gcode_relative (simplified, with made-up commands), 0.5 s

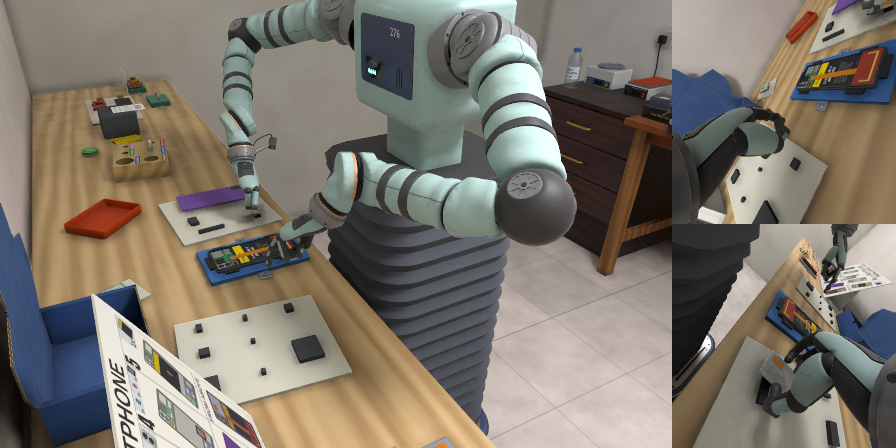R 312 -171 23, 0 -1 -100, 25 97 -1, 21, tips 14 15 91, 14 62 92, 6 37 55. L 340 160 74, 0 0 -100, -88 48 0, 0, tips 27 -66 80, 24 -93 102, 5 -34 54. Base. Camera 625 878 585, -39 -78 -49, -89 45 -1

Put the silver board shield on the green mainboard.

T1 G91 G1 X45.1 Y57.2 Z19.3 A0.0 B-0.3 C-28.4 S6.7
